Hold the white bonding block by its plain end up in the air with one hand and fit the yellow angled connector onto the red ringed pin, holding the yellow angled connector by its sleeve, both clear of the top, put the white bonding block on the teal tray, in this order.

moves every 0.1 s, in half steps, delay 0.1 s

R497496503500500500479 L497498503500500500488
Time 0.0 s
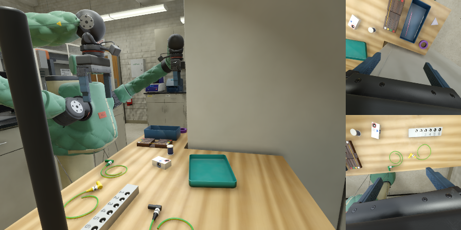C511 R441514392500600500484500401110e316475373 L506509490500600500516500599110e491471615

R497500500500506500500 L493500499499494499500
R496506499500514500461 L483506492499486499476
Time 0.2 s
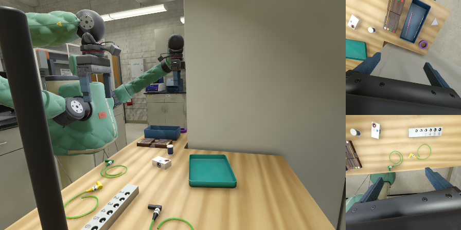C511 R441514392500600500483500401095e316475373 L506509490500600500515500599110e491471615

R494512497500522500500 L471512484499478499500
R494518494500532500478 L460520475497468497488
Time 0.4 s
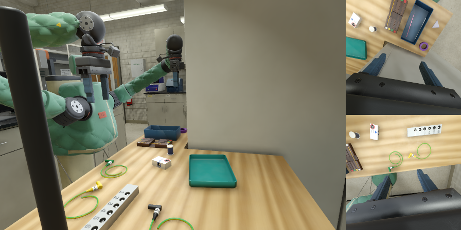C511 R440516391500600500474500403067e316475374 L503510488501600500506500600086e490470614

R494522492499538499500 L453524471496462496500
R493522493499538499478 L453522471496462496488
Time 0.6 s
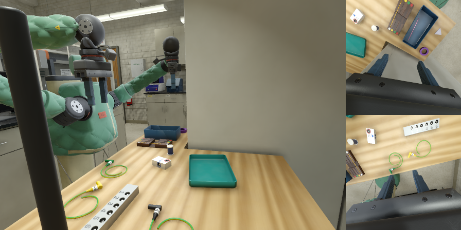C511 R440518390500600500464500407046e315474374 L500513485502600499495501600074e490469613

R494522494500538500500 L458522471494462497500e491484469
R494524494500538500500 L465524470494462497500
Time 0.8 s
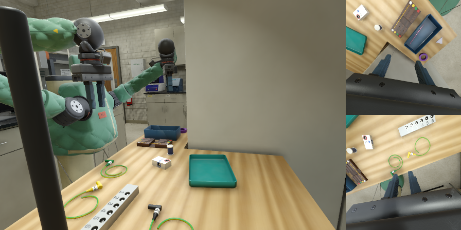C511 R439521389500600500451500413024e314472376 L495515482504600498481503598062e489468611

R494524492500538500500 L477522467494464497500
R494522492500538500500 L487524465494464497500
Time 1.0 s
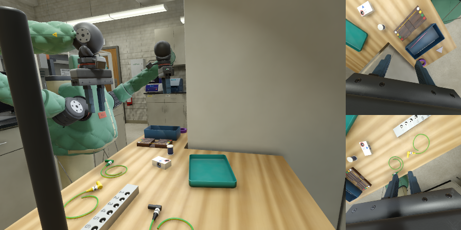C511 R439524388500600500439500421024e313470377 L492518478505600496467505594062e487465608

R496522493500538500500e509478511 L489524465494462497500
R494522494500538500500 L491522466493462499500
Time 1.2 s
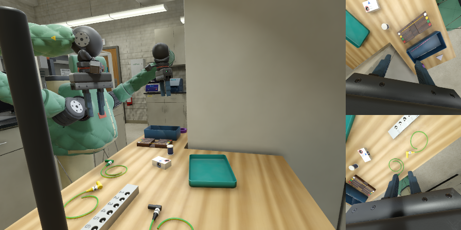C511 R439527387500600500428500431024e312468378 L491521474507600495454507589062e487464605

R493522493499538499500 L492522468493462499500
R493522493499538499500 L489524465493462499500e491492455
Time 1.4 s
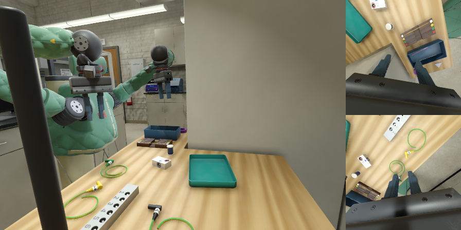C511 R438530386500600501419500442024e312465380 L490524470508600494442509581062e486463601

R493522493500538500500 L491522463491462497500
R493522493500538500500 L491522463491462497500
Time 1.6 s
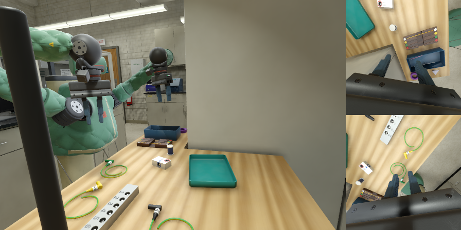C511 R438532385500600500411500454024e311463382 L489527466509599493431512571062e485462597

R494522492500538500500 L492524465493462499500
R494522492500540500500 L491524466492462500500
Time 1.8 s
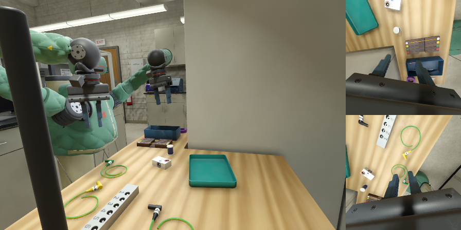C511 R437535384500600500405500468024e312461384 L488530462511599492421514560062e483460594

R496524493499540499500 L491522466490462499500
R494522494499538499500 L491522466490462499500
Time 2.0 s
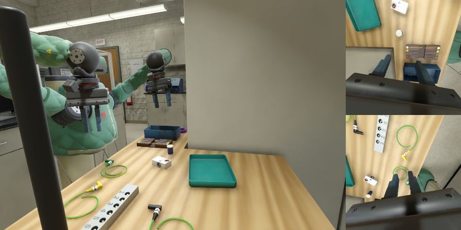C511 R437539382500600500401500486024e312458386 L487534457513599490412516544062e482459588

R493520493500536500500e520478508 L489522465492464500500
R494522492500536500500e524478507 L489524465492464500500
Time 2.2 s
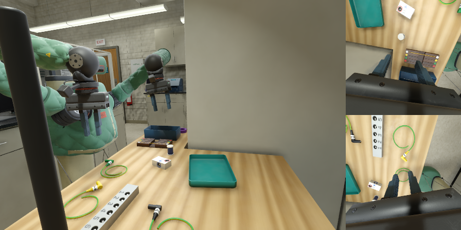C511 R436542381500600500400500500024e313455388 L486536452514598489406517530062e480458583

R494522492500538500500e524482504 L492524465492462500500
R494522492500538500500e524486504 L492522465490462499500
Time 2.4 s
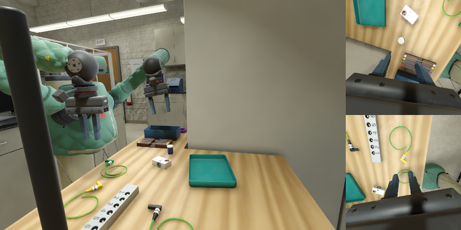C511 R436544381500600500401500511024e314453388 L486539449516598488404518519062e479458581

R493522493500538500500e524486504 L491522466489464500500
R494522494499538499500e524486504 L489522465489464500500
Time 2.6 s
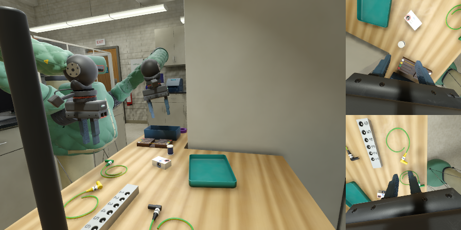C511 R435548379499600501404499529024e316450391 L485543444518598487402518501062e477457575

R494522494499538499500 L491522466489464500500
R493522493500538500500e524500492 L491524466490464502500e482502447
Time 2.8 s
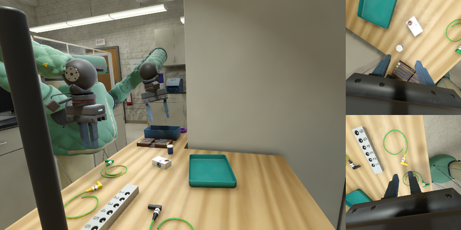C511 R435551378500600500410500543024e317448392 L484545440519597485402518487062e475456570

R494528492500538500500e515526473 L492522465489464503500
R494538492500538500500e518528470 L491522463487462502500
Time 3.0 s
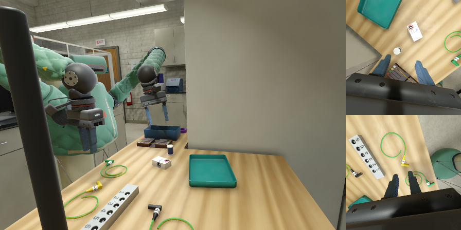C511 R434553377500600500415500553024e318448392 L483547437520597485404516476062e473455568

R494552492500538500500e531514480 L491528463487462502500
R496560493497540500500e542502485 L492532465487464502500
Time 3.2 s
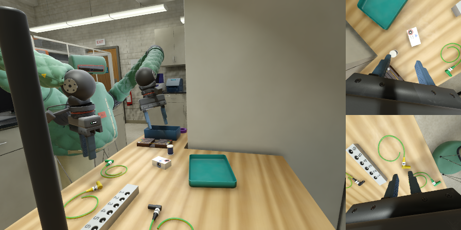C511 R434558376500600501423499564024e318450389 L482550433521596483409514462062e471455563

R496556496499534499500e542502485 L492540468487464502500
R496542496500524500500e534504485 L491546466487464502500
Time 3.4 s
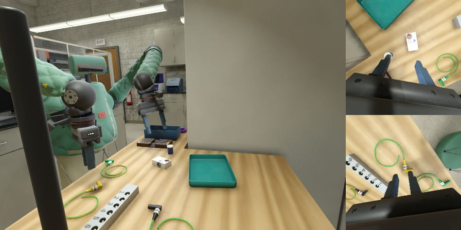C511 R434567375500600500436500577024e323449389 L482556428523596482417510446062e468455556

R494524497500514500500 L489552465487464502500
L489554465486464503500e490536438
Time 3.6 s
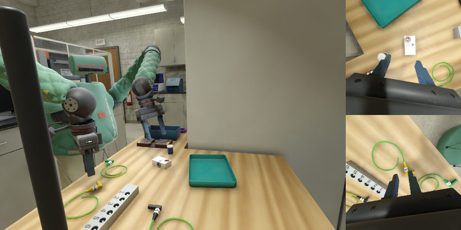C511 R433570375499600500440499580024e324449388 L481561424525595481423507437062e466456553

L491544469489470503500e510548455
L493536479492476503500e525556468
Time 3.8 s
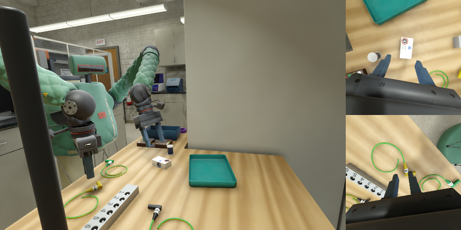C511 R433570374500600500441499581024e325449388 L480567420526594480432503427062e464458547

L497518489493486502500e522544480
Le512528487
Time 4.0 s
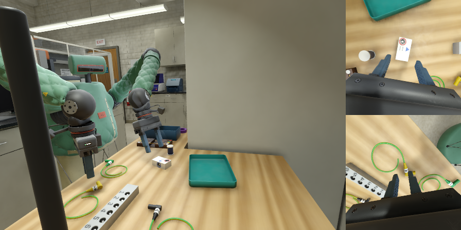C511 R433570374500600500441499580024e325449388 L480570418526594480437501422062e467462545

R497496503 L497496503
L496496504500500500500
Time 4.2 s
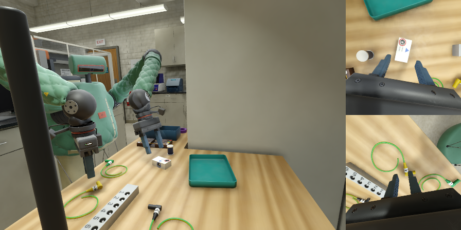C511 R433570374500600500441499580024e325449388 L480571418527594479438500421062e468464545

hold
L499498501
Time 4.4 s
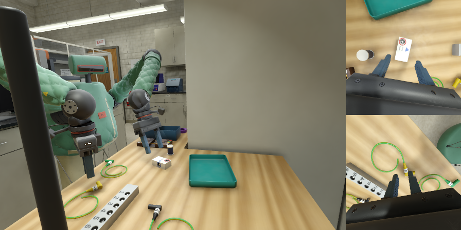C511 R433570374500600500441500580024e325449388 L480571418527594479438500421062e468464545

hold
R499494504 L497496503
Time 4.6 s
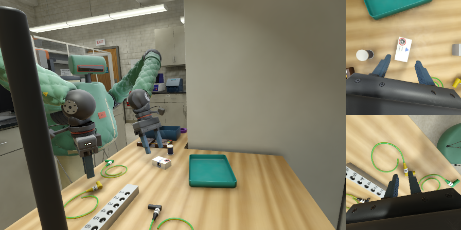C511 R433570374500600500441499580024e325449388 L480571418527594479438500421062e468464545

hold
hold
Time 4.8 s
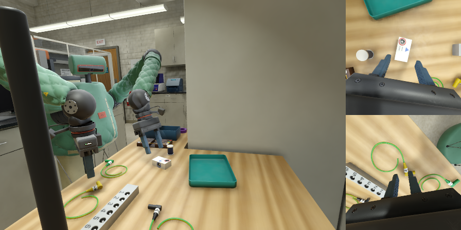C511 R433570375500600500441499580024e325449388 L480571418527594479438500421062e468464545

hold
hold
R497508506 L497508506
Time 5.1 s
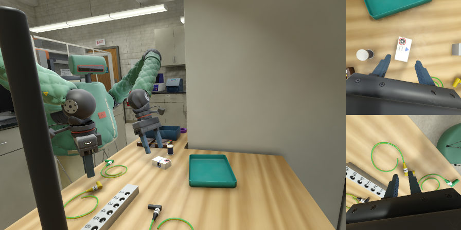C511 R433570375500600500441500580024e325449389 L479571418527594479438500421062e468464545

R496518507499502499500 L497518509
R495530509 L500530508e521540490
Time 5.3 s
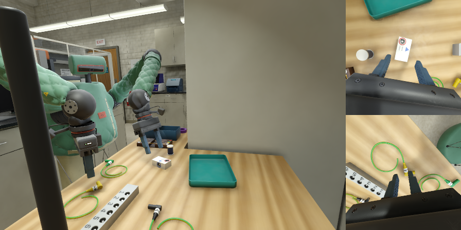C511 R433571375500600500441499580024e325449388 L479571418527594479438500421062e468464545

R496538507 L503538506e534558491
R497544506 L507540498e528556485
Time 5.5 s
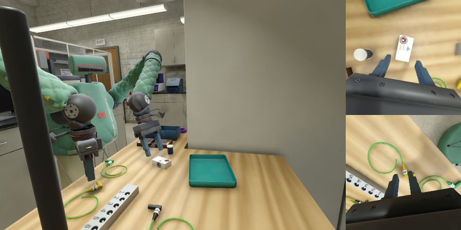C511 R432576376500600500441500581024e327450387 L480576419527594479438500421062e471469545

R497544503 L508538494e517546477
R497534503 L506528494e514542480
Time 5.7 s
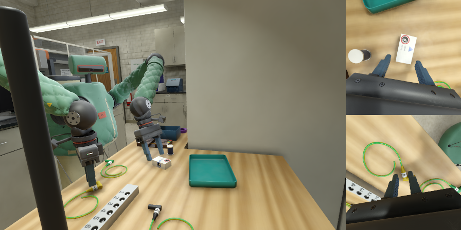C511 R432581376500600500441500581024e330452385 L481581418526594479438500421062e473473543

R497524503 L503518497e518544487
R497510503 L501506501e514534491
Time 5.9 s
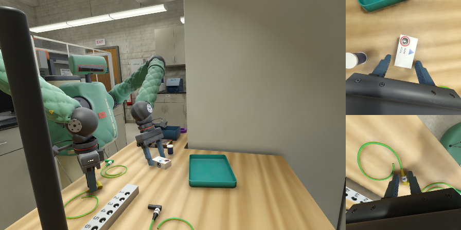C511 R432584376500600500441500581024e331452384 L481584418526594479438500421062e474474543

Le504518490
hold
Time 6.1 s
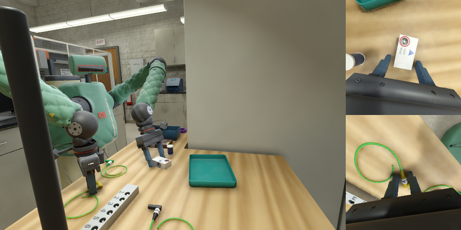C511 R432586376500600500441500581024e331453384 L482585418526594479438500421062e475477543

hold
R499498501500500500476 L499498501499500499460
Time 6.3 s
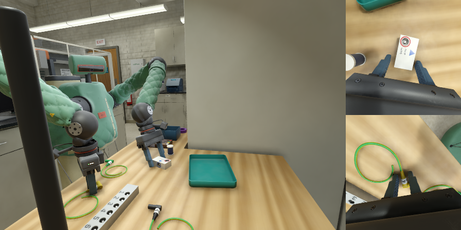C511 R432586376500600500441500581024e331453384 L482585418527594479438500421062e475476543

L499498501499500499460
L499498501500500500460
